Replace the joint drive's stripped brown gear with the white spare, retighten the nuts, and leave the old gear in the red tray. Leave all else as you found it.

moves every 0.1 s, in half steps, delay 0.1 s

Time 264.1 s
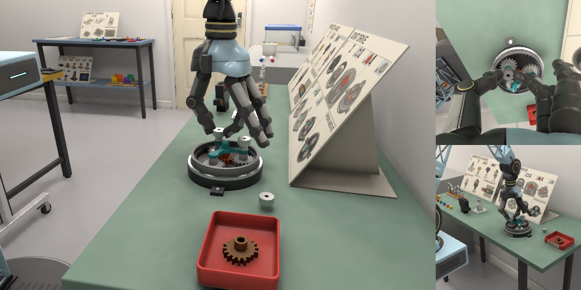C524 R501556402500600501581500441018t500478675i530596676m500519677r470606671e427400415

R501504503497584501500
R500504504497582501500
R498504503500582500500
R498504503500584500500
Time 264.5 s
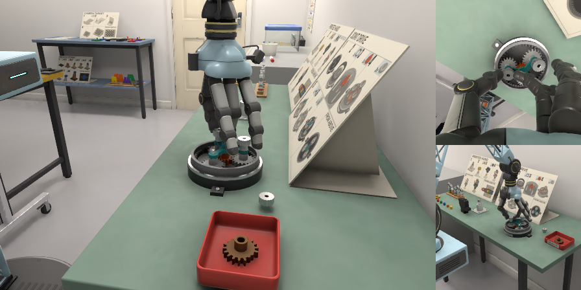C524 R501556402500600500532500405018t500478675i530594676m500520677r470606671e427401424

R498504503500584500500e500510528
R498504503499582502500
R498504503499582502500
R498504503497584501500
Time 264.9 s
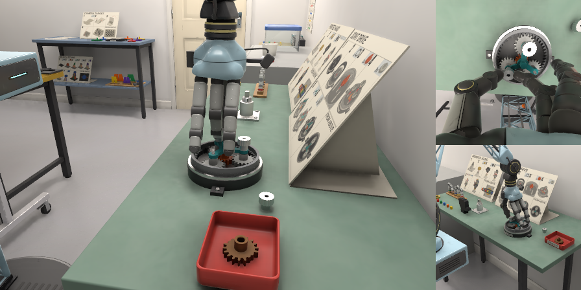C524 R501556402500600500471500404018t500478675i530594676m500520677r470606671e426404434

R498504503498584499500
R498504503500582500500
R498504503500582500500
R498504503499578502500
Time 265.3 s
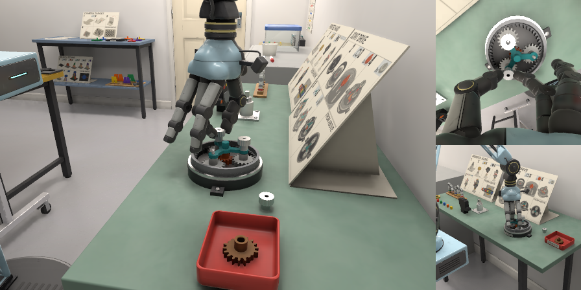C524 R501556402500600500425500434018t500478675i530594676m500520677r470606671e426407440

R498504503499550502500
hold
hold
hold
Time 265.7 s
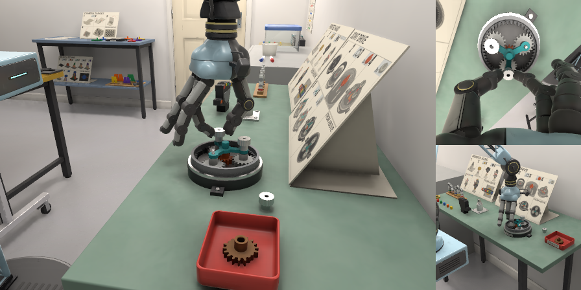C524 R501556402500600500406500466018t500478675i530594676m500520677r470606671e426410446

Rt500514495m500479492r500501499
R498502503500496500500t500499500m500499500r500501500
R498500503500494500500m500501500
R498500503500486500500r500501499
R501498503500460500500t500500499
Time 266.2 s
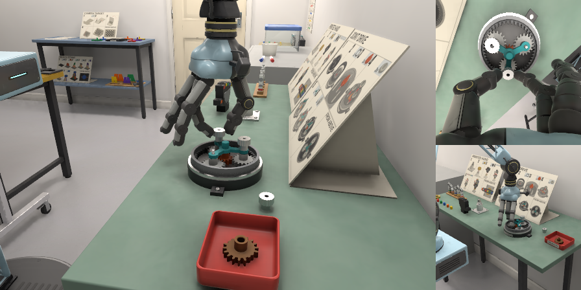C524 R501555402500600500408500462023t500476675i530594676m500522677r470606671e425409445

R499496502500432500500i500502499m500501500
R500496500500418500500t500497500m500503500r500502499
R501500503500416500500t500497500
R501502503502416501500
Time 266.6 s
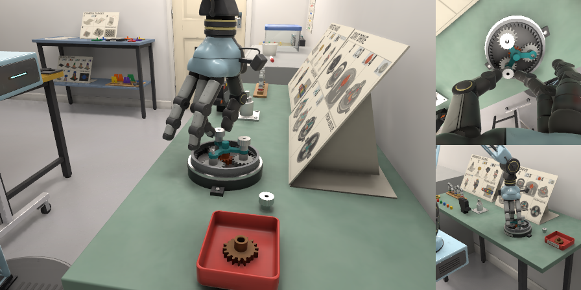C524 R501555402500600500441500419027t500474675i530596675m500524677r470608670e425405437

R501502503502416501500i500512494r500507495
R502500501502416501500i500520489m500501500r500510493
R501500503500418500500t500499501i500517490
R502502501500418500500i500517488m500502501r500508494
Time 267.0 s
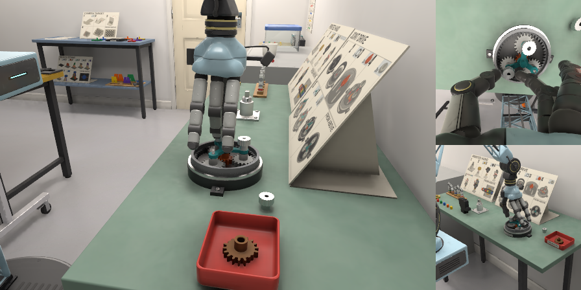C524 R501555402500600500500500400029t500472675i530612667m500525678r470616665e426402428

R499502502502418501500t500499501i500511491
R499502502502418501500i500509493r500505496
R499502502503418499500r500506495
R501500503501416498500
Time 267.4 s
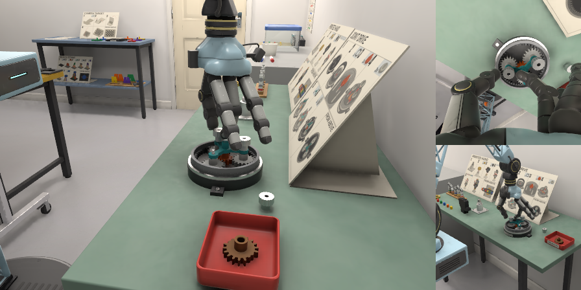C524 R501555402500600500558500418032t500471676i530624657m500527678r470622660e426400419

R502502501500416500500
R501502503500418500500
R502502501502418501500
R500500500502418501500e501494447
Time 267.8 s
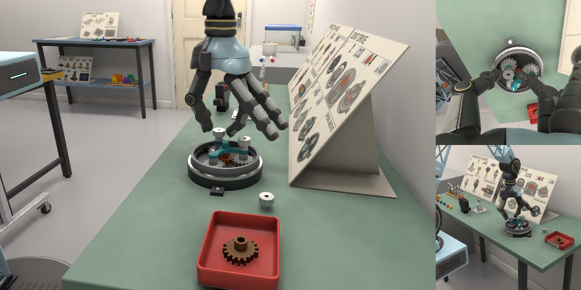C524 R501555402500600500595500468032t500471676i530625657m500527678r470623658e427399411

R502502501500418500500
R501502503500418500500
R500502500500418500500
R500502500502416501500
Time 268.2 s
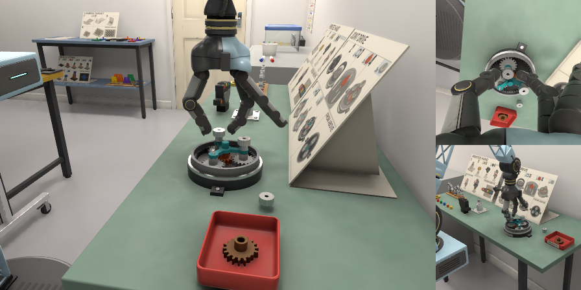C524 R501554401500600500596500528032t500471676i530625657m500527678r470623658e427398404

R498502503502416501500
R501502503500418500500
R499502502500418500500
R501502503500418500500
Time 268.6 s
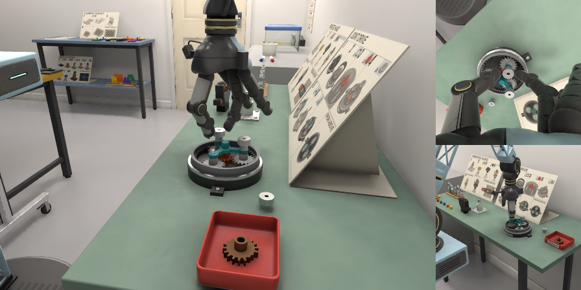C524 R501554402500600500561500579032t500471676i530625657m500527678r470623658e428398396

R500502500500418500500
R499502502500418500500
R499502502502418501500
R501502503502418501500
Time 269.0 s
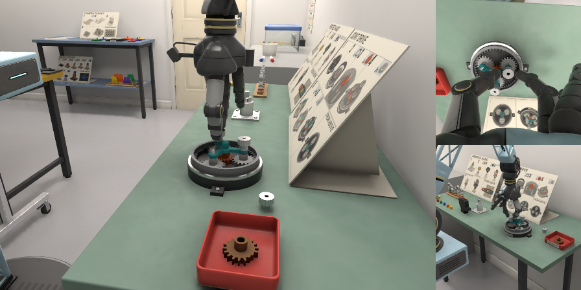C524 R500554402500600500504500600032t500471676i530624657m500527678r470623658e428399389

R502502501500416500500
R499504502501416498500
R499504502501418498500
R501502503500418500500
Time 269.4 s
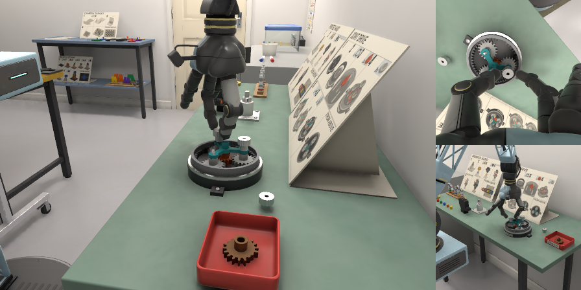C524 R500555401500600500452500588032t500471676i530624657m500527678r470623658e428400382

R502502504500418500500e495506449
R501508503500418500500
R499512502500424500500
R499510502500452500500
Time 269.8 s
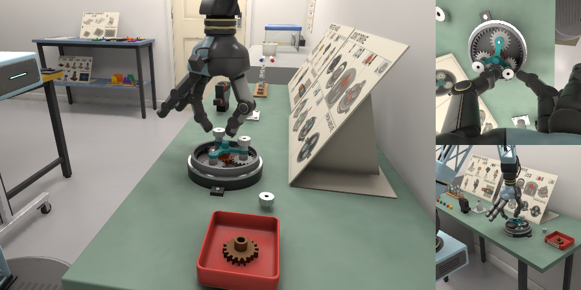C524 R500555401500600500407500538032t500471676i530624657m500527678r470623658e430402373

R501506503500482500500
hold
hold
Rt500502500m500497500
R501502503500504500500t500505500m500494500
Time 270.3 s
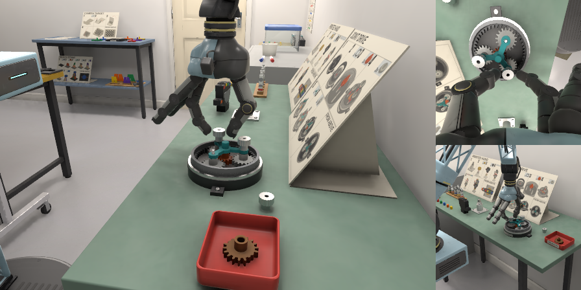C524 R500556401500600500405500530032t500471676i530624657m500527678r470623658e430403372

R501502503500506500500t500505500
R501504503500512500500t500505500m500495500
R499504502500538500500t500510497i500497502m500485495r500499500
R499504502500566500500t500519492i500494505m500471487r500496503
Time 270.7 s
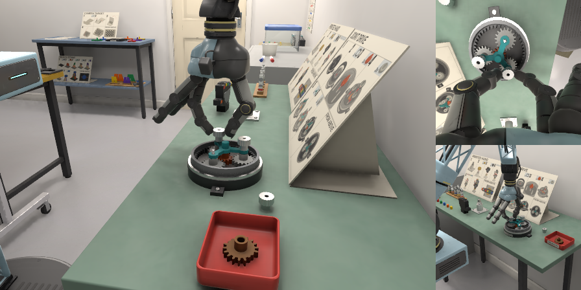C524 R500556401500600500407500538023t500476676i530624657m500522679r470623658e430402374

R499502502499582502500t500523490i500493506m500466483r500493506
R499502502499584502500t500519492i500492506m500472487r500493505
R499502502500584500500t500517493i500492506m500475488r500494504
R499502502500584500500t500516494i500492506m500476489r500495504
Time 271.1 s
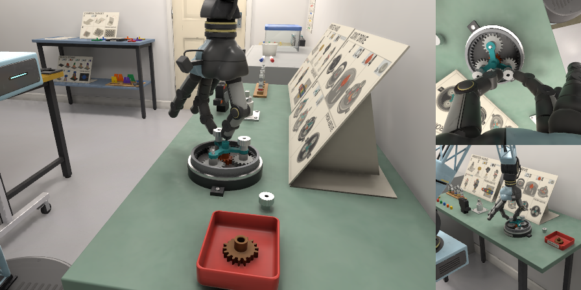C524 R500556401500600500444500583019t500477675i530616664m500519678r470613666e429400382

R499502502499582502500t500515494i500492505m500477490r500492505
R499502502499582502500i500492505r500492505
R499502502497584501500i500492505r500495503
R499502502497584501500i500492505r500496502
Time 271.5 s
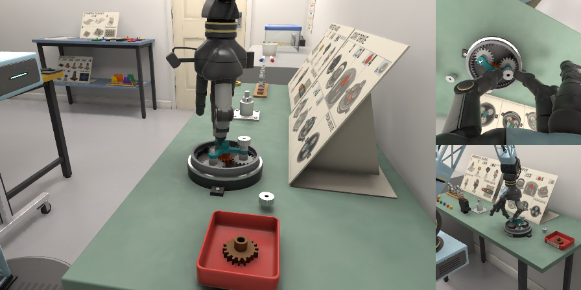C524 R501556401500600501495499600019t500477675i530607670m500520678r470606671e429400387

R501504503500582500500i500492504m500476489r500497502
R501504503500582500500
R501502503499582502500t500516494m500475489r500497501
R501502503497584501500t500517493i500496501m500473488r500499500
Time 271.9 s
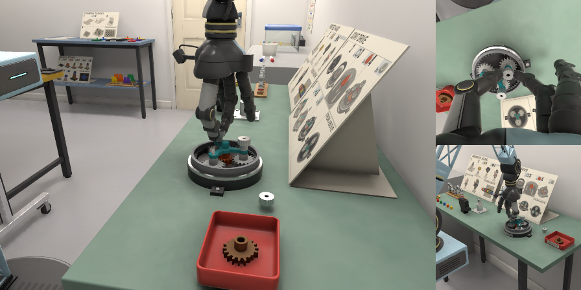C524 R501556402500600501560499580019t500477675i530598675m500520678r470602674e429399397

R501504503498584499500t500518493m500472487
R501504503498582499500i500498501r500497501
R501504503499582502500
R501504503499584502500
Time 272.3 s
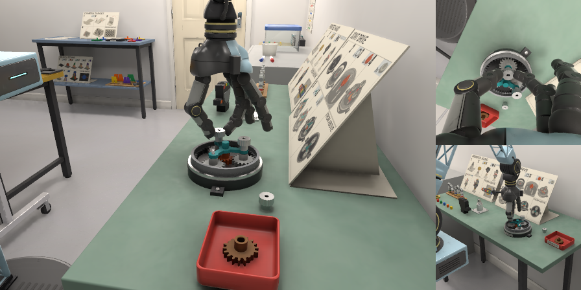C524 R501556401500600500595500530019t500477675i530595676m500520677r470599675e428399404

R501504503500584500500r500496501e496498523
R498504503498582499500
R500504504497582501500
R500504504499582502500
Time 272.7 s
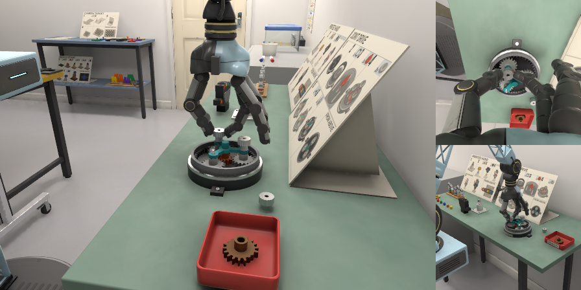C524 R501556402501600500595500469019t500477675i530595676m500520677r470594676e427399413

R500504504500584500500
R498504503498584499500
R500504504497582501500
R500504504499582502500
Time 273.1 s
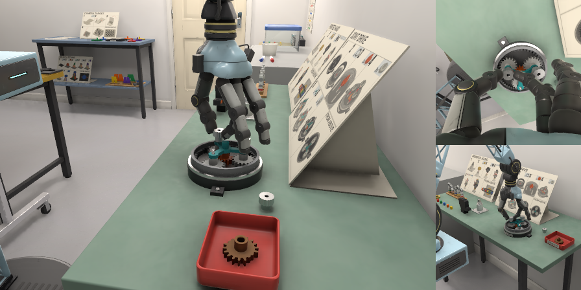C524 R501556402501600500559500419019t500478675i530595676m500520677r470594676e427401422

R500504504500582500500
R500504504500584500500
R500504504499584502500
R500504504499582502500
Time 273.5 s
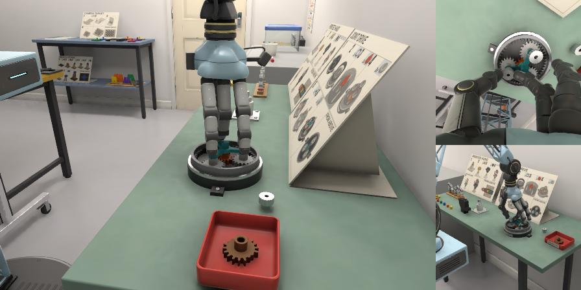C524 R501556402500600500501500400019t500478675i530595676m500520677r470594676e427403430

R498504503498582499500
R498504503498584499500
R500504504499584502500
R501504503499582502500
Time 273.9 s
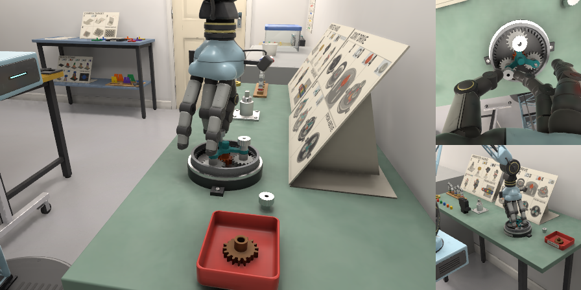C524 R501556402501600500449500414019t500478675i530595676m500520677r470594676e426405436

R498504503498582499500
R498504503498578499500
R499504502499548502500
R501504503499518502500
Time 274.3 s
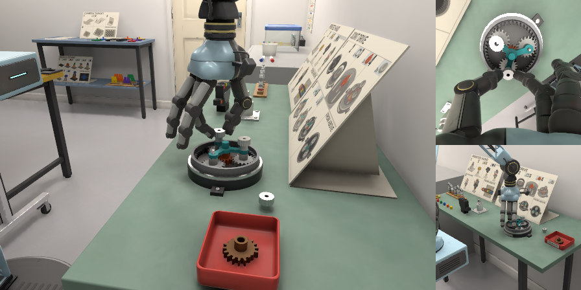C524 R501556402500600500407500463019t500478675i530595676m500520677r470594676e426410446

R499504502500502500500
hold
hold
Rt500514495m500478491
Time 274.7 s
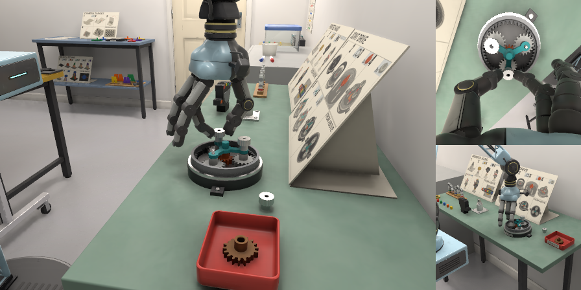C524 R501556402500600500406500466019t500477675i530595676m500520677r470594676e426410446

R498502503500498500500t500505499m500492498
R498500503500494500500t500499500m500500501
R501498503500488500500m500501500
R501496503499462502500t500500499
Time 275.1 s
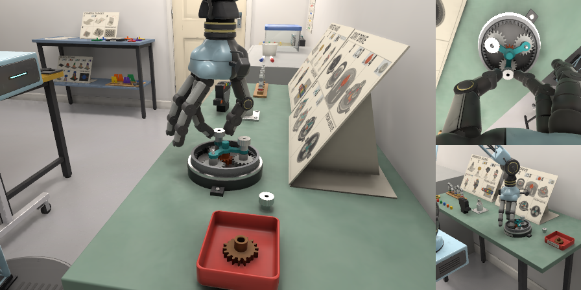C524 R501556402500600500408500461022t500475676i530595676m500521678r470594676e425409446

R501494503500432500500t500500499m500501499
R500496500502418501500t500497499i500504498m500503499r500504498e503474439
R500500500502416501500t500496500m500504499
R502502504500416500500
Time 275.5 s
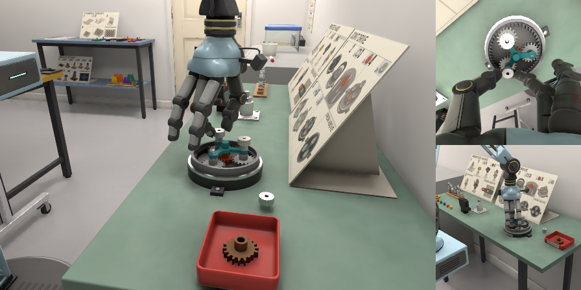C524 R501555402500600500442500419027t500473675i530597675m500524677r470596675e425406438

R501502503500418500500i500510495m500502500r500510495
R499500502500418500500i500515491m500501501r500517490
R501502503502416501500i500516490r500516490
R501502503502416501500i500516489r500517489
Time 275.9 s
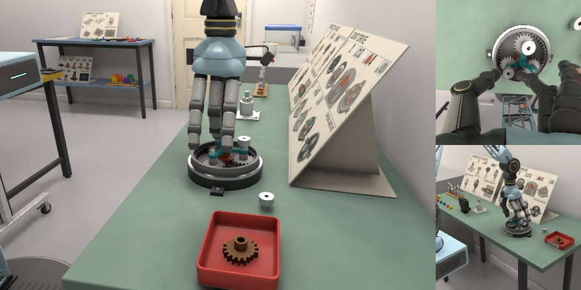C524 R501555402500600500500500400031t500472675i530610668m500526678r470611667e425402429

R502502501502418501500i500512492r500512492
R501502503502418501500i500509493r500509494
R501502503500418500500r500504497
R502500501501418498500i500502498
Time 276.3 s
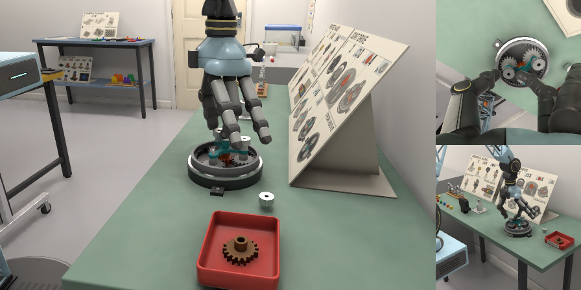C524 R501555402500600500558500418031t500472675i530622660m500526678r470624658e426400421

R499500502503416499500i500503497
R499502502502416501500
R501502503500418500500i500504496
R501502503500418500500
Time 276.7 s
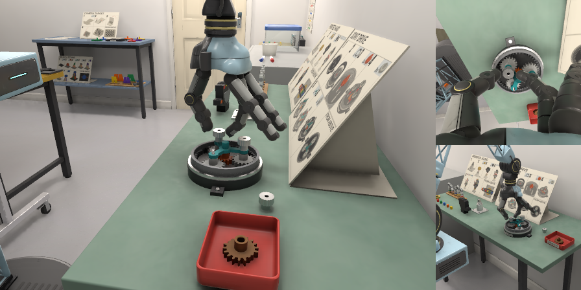C524 R501555402500600500592500461031t500472675i530622660m500526678r470624657e426399414

R500502500502418501500
R502502501502418501500e502494450
R502502501500418500500
R501502503500418500500
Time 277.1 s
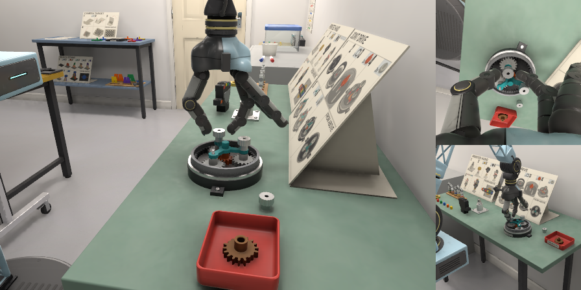C524 R501555402500600500596500528031t500472675i530622660m500526678r470624657e427398405

R499502502500418500500
R499502502500416500500
R498502503500416500500
R499502502502418501500
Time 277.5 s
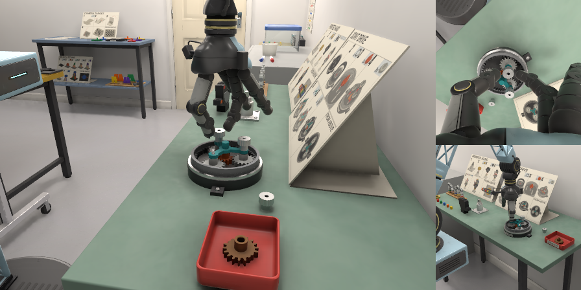C524 R501554402500600500561500579031t500472675i530622660m500526678r470624657e427398398

R500502500502418501500
R502502501500418500500
R501502503500418500500
R501502503500418500500
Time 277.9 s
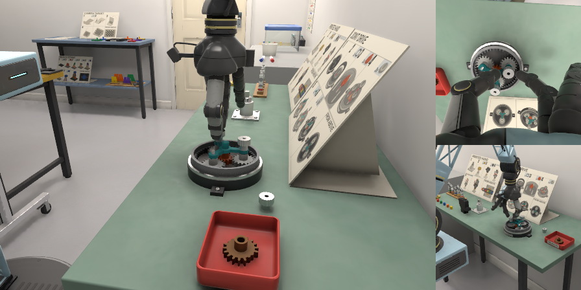C524 R500554402500600500504500600031t500472675i530622660m500526678r470624657e428399390

R499502502500416500500
R499502502502416501500
R501502503502418501500
R501504503501418498500
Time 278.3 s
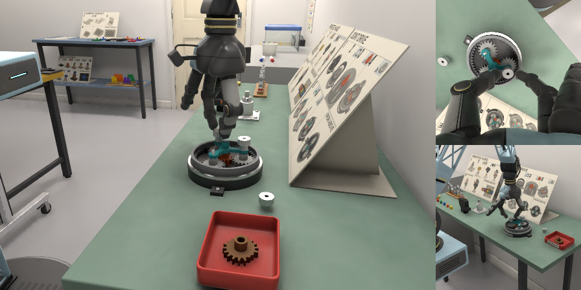C524 R500554401499600500445500584031t500472675i530622660m500526678r470624657e429400382

R500504504501418498500
R499508502500418500500
R502514501500422500500e500512449
R501512503500452500500
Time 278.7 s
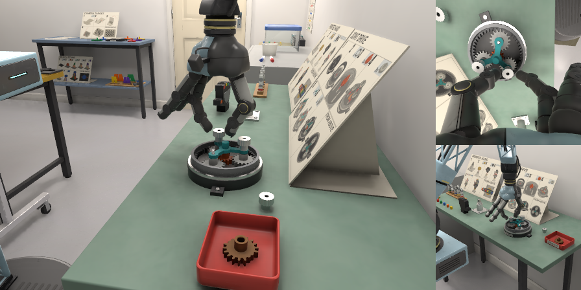C524 R500556401500600500407500537031t500472675i530622660m500526678r470624657e430402374

R500506504500484500500
hold
hold
Rt500500501i500503497m500498500
R501502503500502500500t500504501m500495500
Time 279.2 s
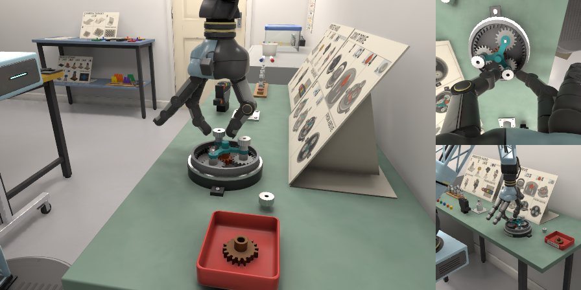C524 R500556401500600500405500531031t500472675i530622660m500526678r470624657e430403373

R501502503500504500500m500495500
R501502503500512500500t500505500m500495500
R499504502500538500500t500501500m500498500
R499504502500564500500t500515494i500502498m500477490r500498502
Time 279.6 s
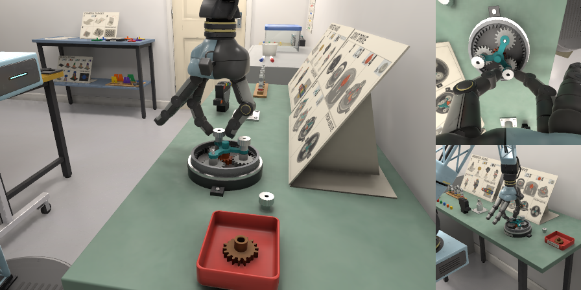C524 R500556402500600500406500534024t500475676i530621660m500522678r470624657e430402374

R501504503499578502500t500529487i500498501m500458477r500495505
R502502501499582502500t500534482i500494505m500453470r500492507
R502502501500582500500t500531484i500493505m500457474r500492507
R499502502498580499500t500530485i500495504r500492506
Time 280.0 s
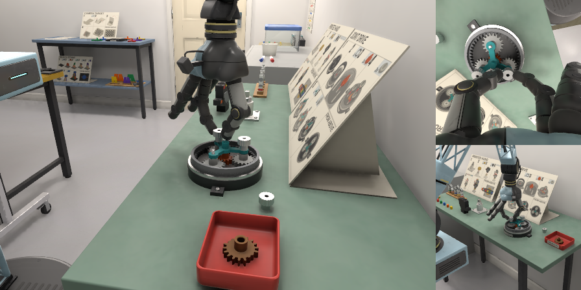C524 R500556401500600500443499582018t500478675i530615666m500519677r470619662e430401382

R499500502497580501500t500529486i500495503m500457475r500492506
R499502502499580502500i500494504m500456475r500493505
R499502502500580500500r500493505
R501502503498580499500i500494503r500496502
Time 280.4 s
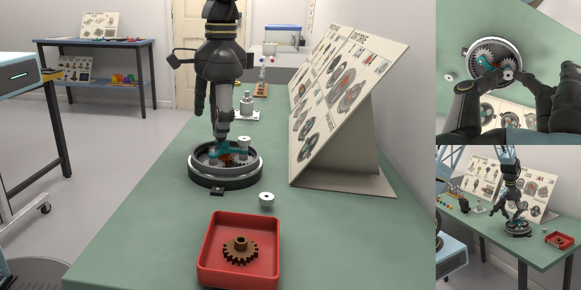C524 R501556401500600501499499600018t500478675i530608670m500519677r470610669e429399390

R501502503497580501500
R501502503499580502500
R501502503499580502500i500495503m500457475r500504498
R501502503497582501500i500494503
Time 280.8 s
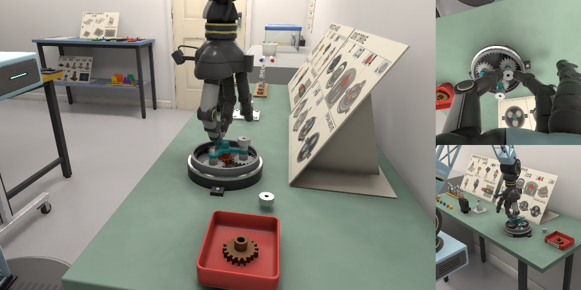C524 R501556402500600501556499583018t500478675i530603673m500519677r470602674e429399397

R501502503497582501500
R501502503498580499500
R501502503498580499500i500497501
R501502503499580502500
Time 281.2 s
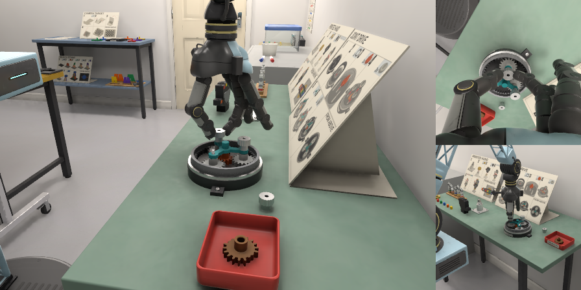C524 R501556402501600501593499537018t500478675i530597676m500519677r470605672e428399405

R501502503499580502500
R499502502499580502500e496498523
R500502504497580501500
R500502504497580501500
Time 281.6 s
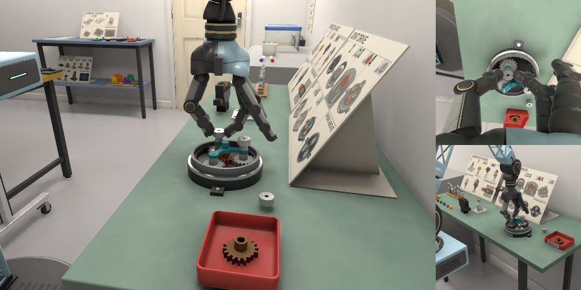C524 R501556402500600501597500478018t500478675i530595676m500519677r470605672e428400413

R499502502499580502500
R499502502500580500500
R499502502500580500500
R498502503499580502500
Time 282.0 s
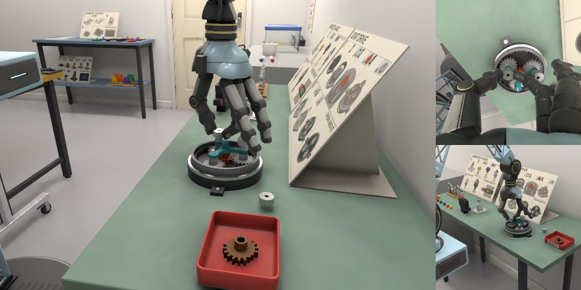C524 R501556402501600500568500427018t500478675i530595676m500519677r470605672e427401420

R500502504499580502500
R500502504499580502500
R498502503500580500500
R500502504500580500500
